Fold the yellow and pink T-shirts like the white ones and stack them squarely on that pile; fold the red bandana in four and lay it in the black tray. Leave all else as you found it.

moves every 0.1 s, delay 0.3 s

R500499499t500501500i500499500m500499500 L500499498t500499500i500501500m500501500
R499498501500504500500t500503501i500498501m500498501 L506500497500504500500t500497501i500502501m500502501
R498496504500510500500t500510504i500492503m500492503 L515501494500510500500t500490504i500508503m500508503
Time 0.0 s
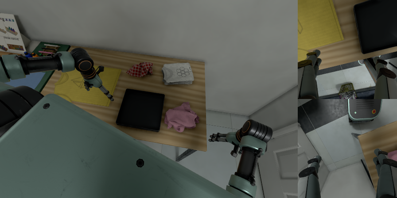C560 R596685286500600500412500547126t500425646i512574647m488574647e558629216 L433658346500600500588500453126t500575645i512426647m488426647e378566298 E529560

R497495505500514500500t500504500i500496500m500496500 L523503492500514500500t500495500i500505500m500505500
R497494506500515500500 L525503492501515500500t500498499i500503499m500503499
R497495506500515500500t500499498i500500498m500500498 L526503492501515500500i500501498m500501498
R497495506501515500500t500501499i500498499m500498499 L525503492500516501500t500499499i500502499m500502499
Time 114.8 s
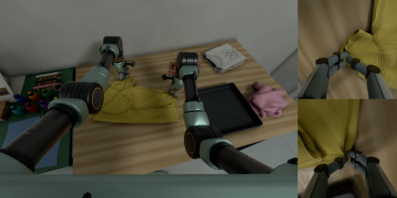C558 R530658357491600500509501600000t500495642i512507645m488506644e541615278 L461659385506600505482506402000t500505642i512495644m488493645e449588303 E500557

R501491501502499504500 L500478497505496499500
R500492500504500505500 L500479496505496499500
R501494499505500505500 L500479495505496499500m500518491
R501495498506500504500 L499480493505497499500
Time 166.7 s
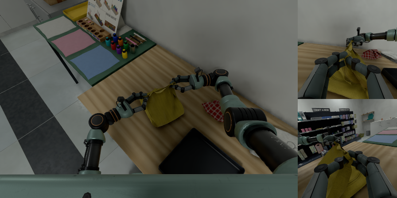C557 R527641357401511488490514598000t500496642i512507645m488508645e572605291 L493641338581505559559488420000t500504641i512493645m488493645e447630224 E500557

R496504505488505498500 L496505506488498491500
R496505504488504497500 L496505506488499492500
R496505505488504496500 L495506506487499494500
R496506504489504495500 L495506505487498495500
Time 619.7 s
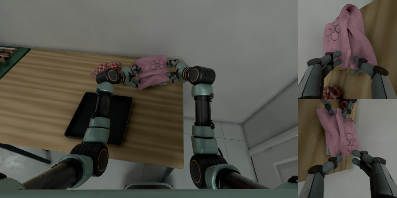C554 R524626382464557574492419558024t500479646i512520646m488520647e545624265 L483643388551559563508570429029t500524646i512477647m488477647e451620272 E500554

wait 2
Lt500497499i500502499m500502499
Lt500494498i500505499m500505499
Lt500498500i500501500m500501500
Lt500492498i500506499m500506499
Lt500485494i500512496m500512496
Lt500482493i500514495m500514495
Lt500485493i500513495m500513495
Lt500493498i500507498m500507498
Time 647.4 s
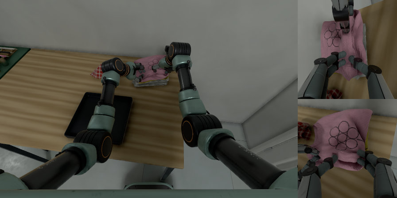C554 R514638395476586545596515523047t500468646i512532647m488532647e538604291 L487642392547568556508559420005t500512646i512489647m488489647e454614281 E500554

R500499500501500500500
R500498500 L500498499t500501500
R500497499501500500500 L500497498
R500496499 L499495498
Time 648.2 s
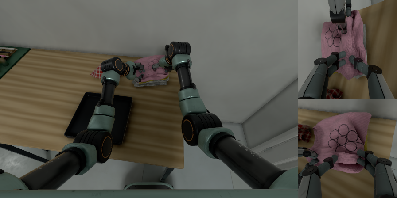C554 R514638397477585547596514522047t500468646i512532647m488532647e538603291 L487641392547568556508559420006t500512646i512489647m488489647e454614280 E500554

R500489499 L496486495
R500488498 L496486495
R500486498 L496485495
R500486498 L496485495
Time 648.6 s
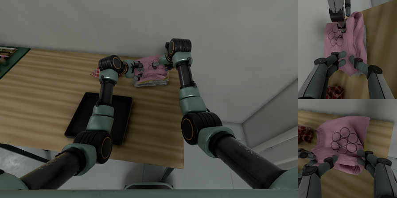C554 R514634397477585547596514522047t500468646i512532647m488532647e538603292 L486637391547568556508559420006t500513646i512489647m488489647e454614280 E500554

R500485499 L495484494
R500486499 L495484494
R500491499 L497489496
hold
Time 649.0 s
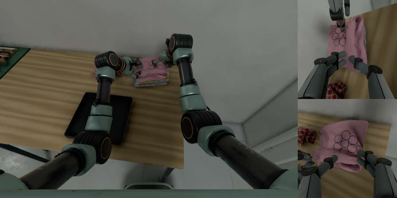C554 R514630396477585547596514522047t500468646i512532647m488532647e537602293 L484632389547568556509559420006t500513646i512489647m488489647e453614280 E500554

hold
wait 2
R500499511506503498500t500501500i500499500m500498500
R500500524513506496500m500499500
R500500530516507496500t500505499i500496499m500497499
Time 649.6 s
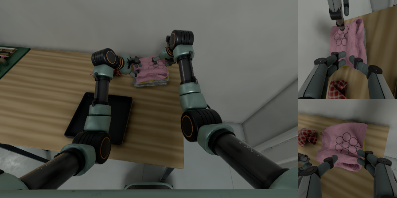C554 R514626397477585547596514522047t500468646i512532647m488532647e537600293 L483628388547568556508559420006t500513646i512489647m488489647e453614280 E500554

R500500528516506496500t500503500i500497500m500497500
R501501524515504497500t500505499i500496499m500496499
R501501520513502497500t500499500i500499500m500499500
R501501515509501498500t500499500
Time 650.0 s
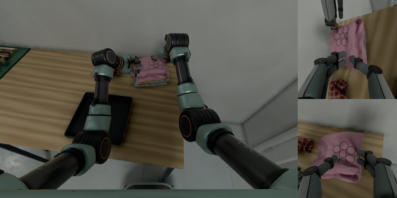C554 R514626405483578560598508518044t500469646i512530647m488531647e536600293 L483628388547568556508559420006t500513646i512489647m488489647e453614280 E500554

R500501510506501500500
R501504506
R501508504502500500500
R500510502
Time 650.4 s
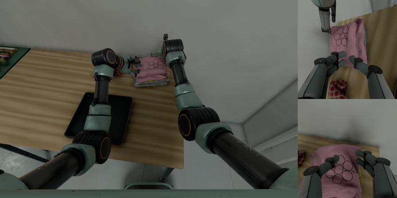C554 R514627415489567573599501515040t500471645i512528646m488528646e535599294 L483628388547568556508559420006t500513646i512489647m488489647e453614280 E500554

R500513501
R500513501
R501513501
R500511501
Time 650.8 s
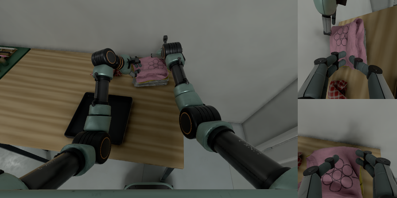C554 R514630417489565575599501514040t500471645i512528647m488528646e536598295 L483628388547568556508559420006t500513646i512489647m488489647e453614280 E500554

R500509501
R500505502499500500500
R500502503
R500499505
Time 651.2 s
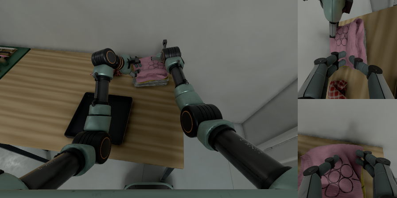C554 R514636418489565575599501514040t500471645i512528647m488528646e537597296 L483628388547568556508559420006t500513646i512489647m488489647e453614280 E500554

R500499505
R500498505
R500499504
R500497502
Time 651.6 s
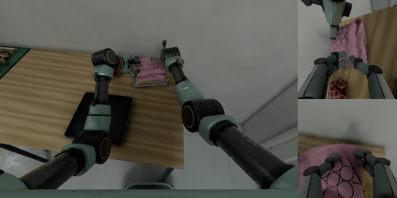C554 R514638420489566575599501514040t500471645i512528647m488528646e537593299 L483628388547568556508559420006t500513646i512489647m488489647e453614280 E500554

R500495499
R500489497
R500482496
R501477496
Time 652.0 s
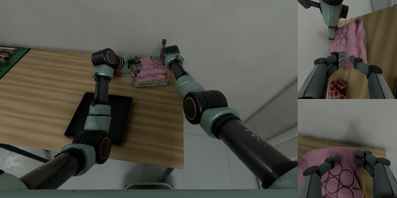C554 R514638423489566575599501514040t500471645i512528647m488528646e538588302 L483628388547568556508559420006t500513646i512489647m488489647e453614280 E500554

R501476496
R501479495
R502483494499499498500
R505484490499498496500
